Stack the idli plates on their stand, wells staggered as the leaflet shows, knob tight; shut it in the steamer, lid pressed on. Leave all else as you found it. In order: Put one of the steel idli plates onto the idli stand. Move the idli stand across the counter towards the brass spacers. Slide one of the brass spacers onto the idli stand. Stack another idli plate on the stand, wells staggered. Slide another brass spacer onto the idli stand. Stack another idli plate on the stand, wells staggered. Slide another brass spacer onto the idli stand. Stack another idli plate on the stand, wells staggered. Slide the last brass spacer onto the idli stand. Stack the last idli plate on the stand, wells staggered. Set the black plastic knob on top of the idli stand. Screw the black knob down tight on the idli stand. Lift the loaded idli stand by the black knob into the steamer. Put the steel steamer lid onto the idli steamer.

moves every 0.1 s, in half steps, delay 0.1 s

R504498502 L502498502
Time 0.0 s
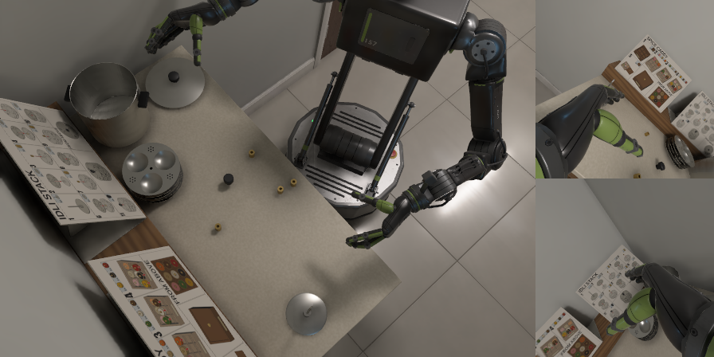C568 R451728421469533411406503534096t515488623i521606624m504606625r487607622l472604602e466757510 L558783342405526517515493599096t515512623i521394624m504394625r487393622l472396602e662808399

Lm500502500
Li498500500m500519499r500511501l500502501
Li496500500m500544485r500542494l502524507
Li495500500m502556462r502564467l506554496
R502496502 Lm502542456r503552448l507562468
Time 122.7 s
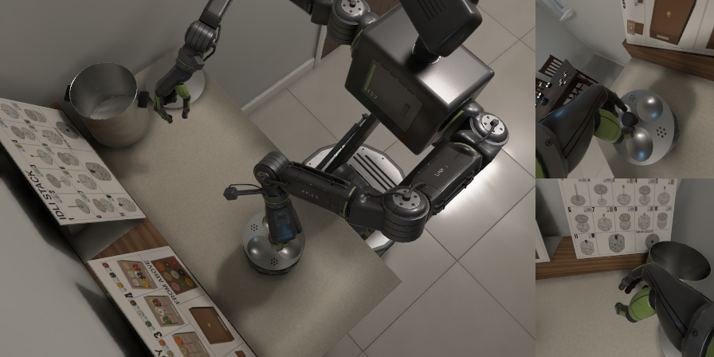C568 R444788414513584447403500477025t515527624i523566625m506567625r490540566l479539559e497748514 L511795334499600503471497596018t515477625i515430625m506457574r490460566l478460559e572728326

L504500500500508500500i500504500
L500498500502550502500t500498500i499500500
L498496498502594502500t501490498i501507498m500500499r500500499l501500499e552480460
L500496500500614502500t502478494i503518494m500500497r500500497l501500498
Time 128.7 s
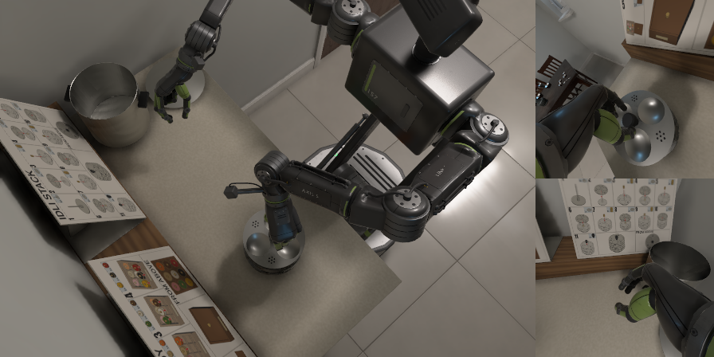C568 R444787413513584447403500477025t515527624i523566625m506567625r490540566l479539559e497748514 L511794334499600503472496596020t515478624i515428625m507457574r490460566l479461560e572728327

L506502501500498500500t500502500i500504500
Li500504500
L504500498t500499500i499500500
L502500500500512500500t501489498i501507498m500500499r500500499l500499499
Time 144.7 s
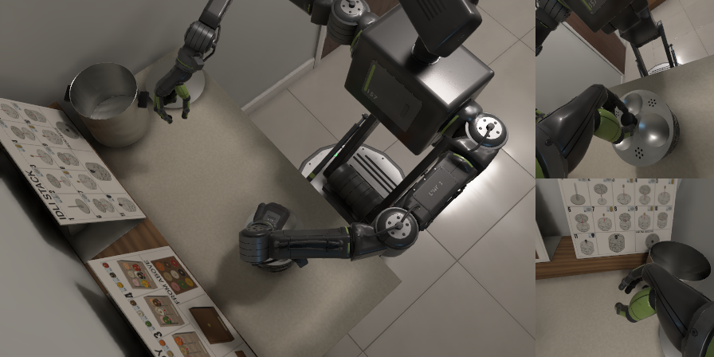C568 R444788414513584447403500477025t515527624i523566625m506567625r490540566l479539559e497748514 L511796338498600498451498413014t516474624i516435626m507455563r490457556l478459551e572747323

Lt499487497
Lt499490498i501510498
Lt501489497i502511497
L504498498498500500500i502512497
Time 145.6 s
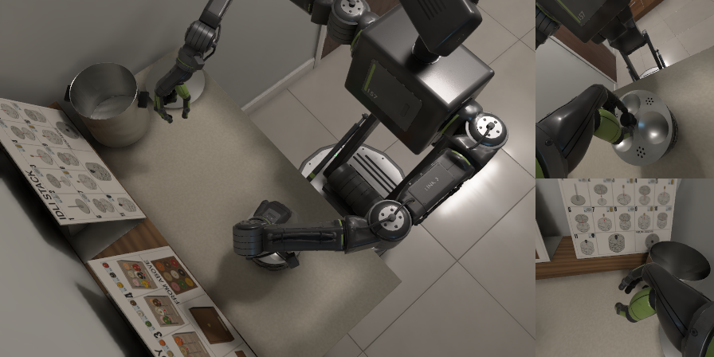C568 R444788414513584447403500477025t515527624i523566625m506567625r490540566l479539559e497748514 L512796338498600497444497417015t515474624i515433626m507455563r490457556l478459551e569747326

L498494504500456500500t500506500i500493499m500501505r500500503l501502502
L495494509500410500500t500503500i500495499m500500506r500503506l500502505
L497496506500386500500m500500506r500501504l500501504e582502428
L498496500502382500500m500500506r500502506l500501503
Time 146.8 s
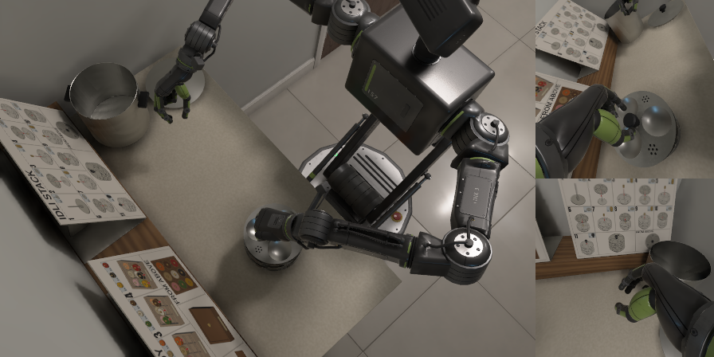C568 R444788413513584447403500477025t515527624i523566625m506567625r490540566l479539559e497748514 L510795338504600499592496461024t515480624i515427625m507456574r490460566l479461559e601729307

L504500500500428498500e487484510
L504500500500422498500e480524500
L504500498500414498500e470536502
L503500496500404498500
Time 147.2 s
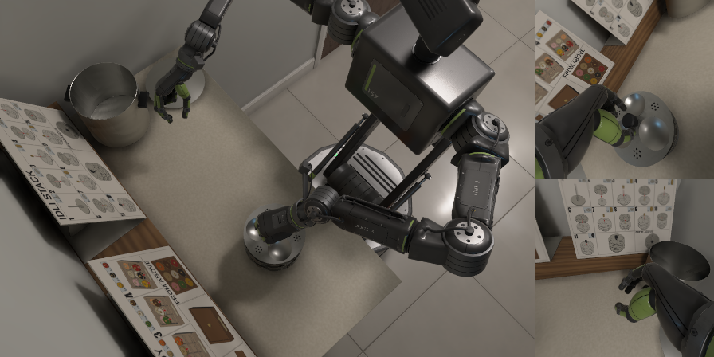C568 R444787414513584447403500477025t515527624i523566625m506567625r490540566l479539559e497748514 L510795338504600500599496514024t515480624i515427625m507456574r490460566l479461560e599726309

L504498498500392498500
L504496500500384498500e420488552
L506498499500380498500
L506500499500380496500e419506562
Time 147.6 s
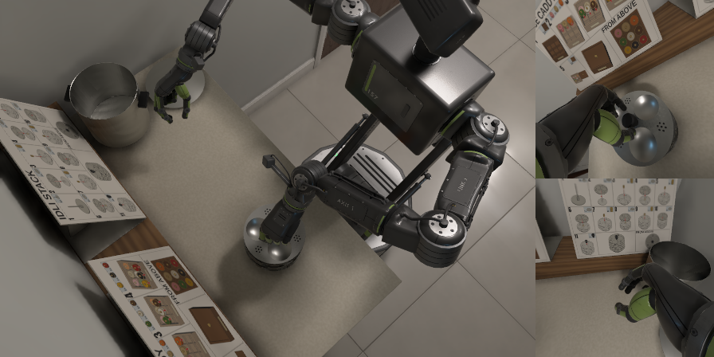C568 R444788413513584447403500477025t515527624i523566625m506567625r490540566l479539559e497748514 L510795337502600504553496585024t515480624i515427625m507456574r490460566l479461560e586727316

L508500501500382496500e425506565
L508498501500412496500e449506548
L506498501500460498500
hold
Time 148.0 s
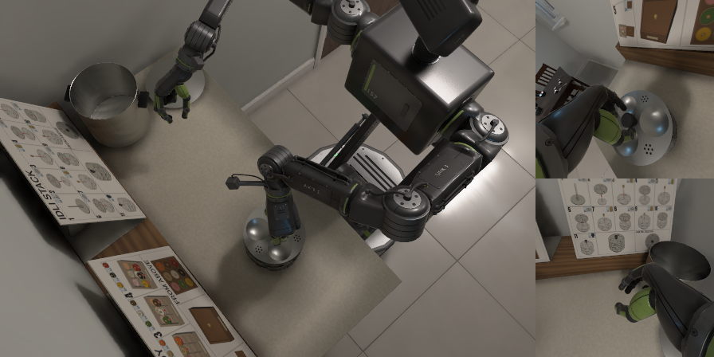C568 R444788414513584447403500477025t515527624i523566625m506567625r490540566l479539559e497748514 L510795337499600503475496597024t515480624i515427625m507456574r490460566l479461560e572727327

hold
hold
L502500502t500496500i500504500
L504502503
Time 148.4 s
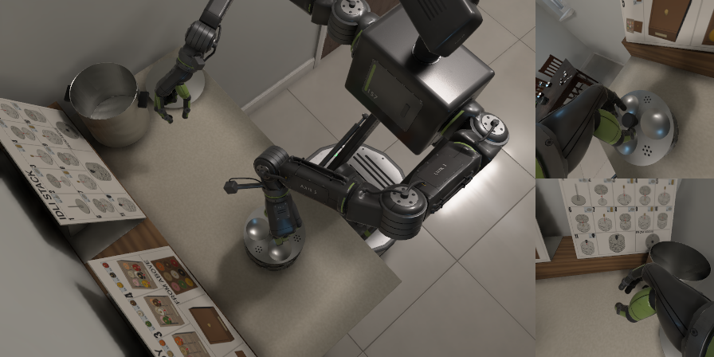C568 R445787413513584447403500477025t515527624i523566625m506567625r490540566l479539559e497748514 L511795337499600503472497596024t515480624i515427625m507456574r490460566l479461560e571728328

L504504502t500496500
Lt500496500i500504500
hold
L502498500500508500500t500501500i500504500
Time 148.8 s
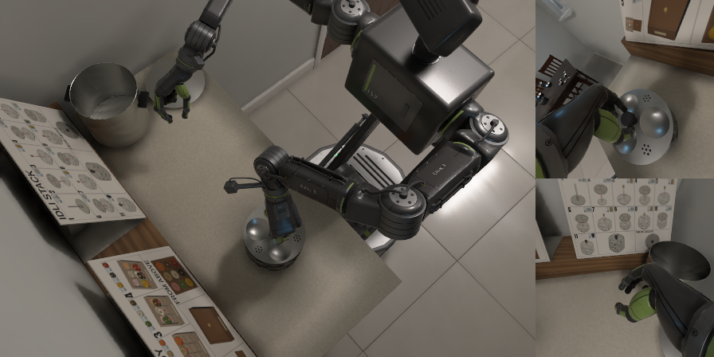C568 R444788414513584447403500477025t515527624i523566625m506567625r490540566l479539559e497748514 L511796338499600503472497596017t515476624i515431625m507456574r490460566l479461560e571728328

L502498500500548502500t500498500i500502500
L500498498500594502500t501486497i502512497m500500498r500500498l500500498
L500496500500614502500t503475492i504523492m500500497r500500497l501500497e562482450
L500496500500618502500t503470489i505527489m500500497
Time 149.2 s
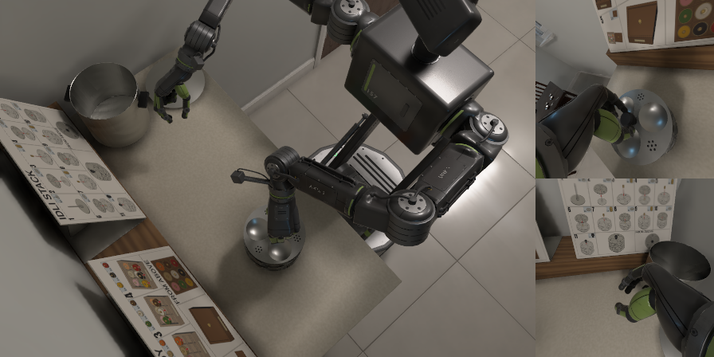C568 R444788414513584447403500477025t515527624i523566625m506567625r490540566l479539559e497748514 L510796338501600504508496600015t515475624i515434625m507456574r490460566l479461559e576727323

L500496500500618504500t502471489m500500497r500500497l501499497e578500446
L500496502502616504500t501470489i502528488m500500497r500500497
L498494504500604504500t504471489m500500497l500500498e562510464
L498494504500592504500t509471490m500500497r500500497l500500498e544504479
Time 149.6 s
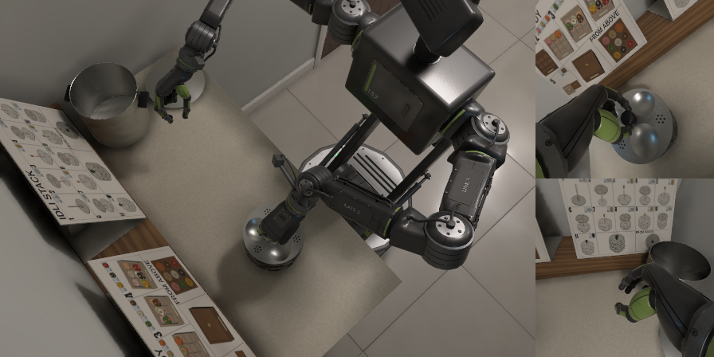C568 R445787413513584447403500477025t515527624i523566625m506567625r490540566l479539559e497748514 L510796338504600502582496557010t511472623i525436625m507456570r490460562l479460555e593726311

L498494502500584504500t512471489m500500497l500500498
L500492502502578504500t512473490i498525489m500500497r500499497l500499498
L502492502500572502500t511474491i498524490m500500497l500499498
L504494502500570502500t509475491i500523491e503532492
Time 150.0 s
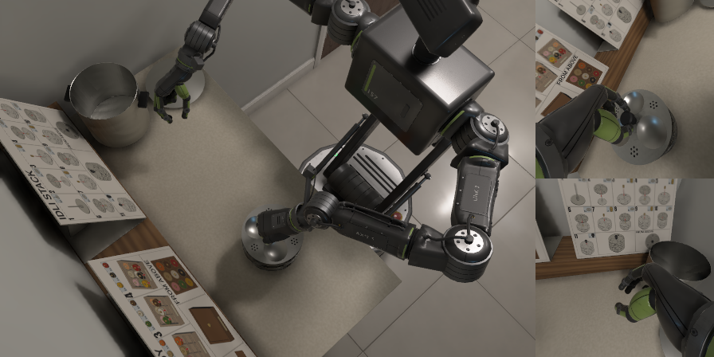C568 R444788413513584447403500477025t515527624i523566625m506567625r490540566l479539559e497748514 L510796339504600500600496495012t514473624i519435625m507456566r490460559l479460553e601730307

L504494502500574502500t503479493i503518494m500499498r499499498l500499499
L504494502500578502500t498483495i502515495l500499499
L504494502500580502500t496485496i502513496e469544508
Re498498498 L504494502500590502500t495487496r500498499
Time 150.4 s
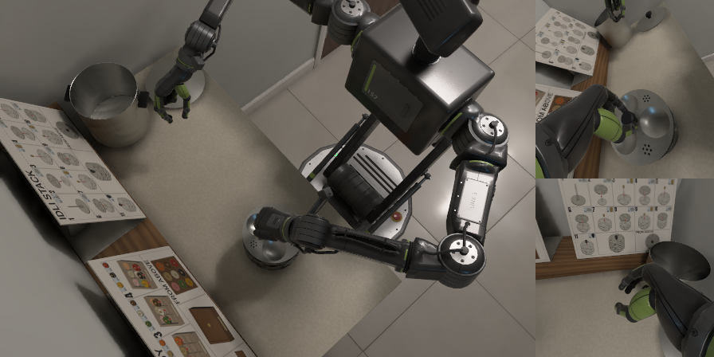C568 R444787413513584447403500477025t515527624i523566625m506567625r490540566l479539559e497748514 L510796339504600498586496450012t522472624i515435625m507456563r490459557l478459552e600739306

L504494503498602502500t496486496i503515496
L506496503500610502500t497483495i503517495
L508496503500616502500t498480494i503520493
L508496503498620502500t499479493i503522492e400502577
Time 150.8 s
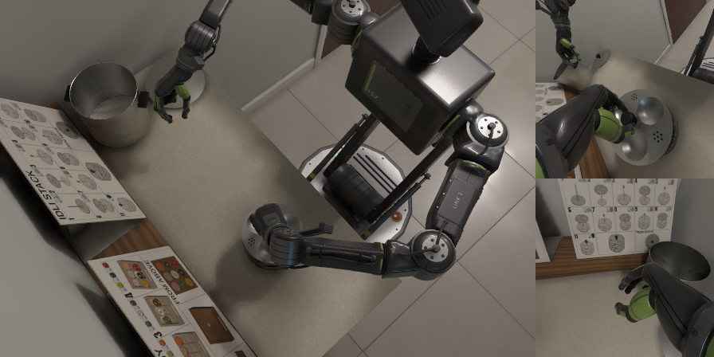C568 R444788413513584447403500477025t515527624i523566625m506567625r490540566l479539559e497748514 L510796339501600497523497403013t519473624i515434625m507455563r490457556l478458551e587746312

L508498503498618500500t499478493i504523492e404494586
Re498494498 L508496503498584498500e434492566
L508496503498536498500
L508496497t498483495i502519494
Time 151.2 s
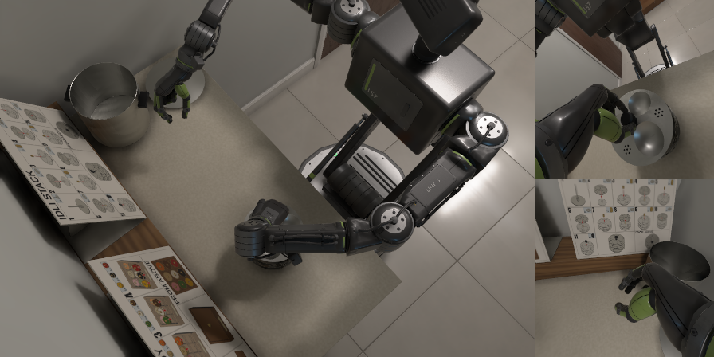C568 R444787414513584447403500477025t515527624i523566625m506567625r490540566l479539559e497747514 L510796340498600498447497415013t518472624i516434625m507455563r490457556l478458551e569746326

Lt498490498i501512497m500500499
Lt498492498i501509497
Li502511497
Lt499493499i501508498
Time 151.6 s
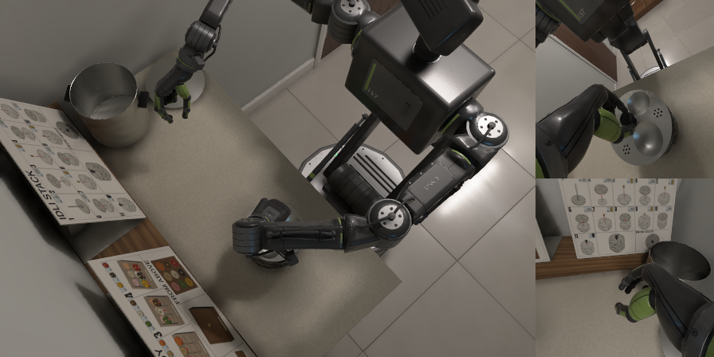C568 R444788413513584447403500477025t515527624i523566625m506567625r490540566l479539559e497747514 L511796339498600497444497417014t516473624i515433625m507455562r490457556l478458551e569746327

L504496500t500497500i500504500
L504494500t500501500i500499500
Lt500503500i500498500
L504494500500498500500t500505500i500496500
